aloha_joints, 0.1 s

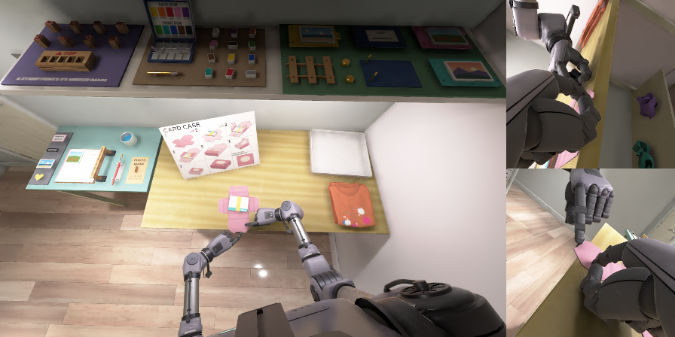R joints -10 -4 79 58 -71 -104, 277 -54 -18, 5 36 -93, 14 92 36, 0, tips 33 78 94, 27 115 119, 5 40 64, -11 38 58, -27 36 55. L joints -27 2 93 73 -54 -128, 243 105 -2, 46 -25 -85, -10 94 -33, 0, tips 33 -78 94, 26 -110 121, 5 -40 64, -11 -38 58, -27 -36 55. Torso joints 680. Base. Camera 215 -14 927, 36 -9 -93, -24 -97 0
[-0.475, 0.033, 1.628, 1.269, -0.941, -2.229, 0.00, 0.033, -0.078, 0.094, 0.026, -0.110, 0.121, 0.005, -0.040, 0.064, -0.011, -0.038, 0.058, -0.027, -0.036, 0.055, -0.174, -0.068, 1.371, 1.014, -1.244, -1.810, 0.00, 0.033, 0.078, 0.094, 0.027, 0.115, 0.119, 0.005, 0.040, 0.064, -0.011, 0.038, 0.058, -0.027, 0.036, 0.055, 0.680, 0.000, 0.000, 0.000]

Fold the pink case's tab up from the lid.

[-0.461, 0.033, 1.614, 1.270, -0.938, -2.227, 0.00, 0.033, -0.078, 0.094, 0.026, -0.112, 0.120, 0.005, -0.040, 0.064, -0.011, -0.038, 0.058, -0.027, -0.036, 0.055, -0.177, -0.074, 1.370, 0.992, -1.239, -1.810, 0.00, 0.033, 0.078, 0.095, 0.026, 0.104, 0.123, 0.005, 0.040, 0.064, -0.011, 0.038, 0.058, -0.026, 0.036, 0.055, 0.679, 0.000, 0.000, 0.000]
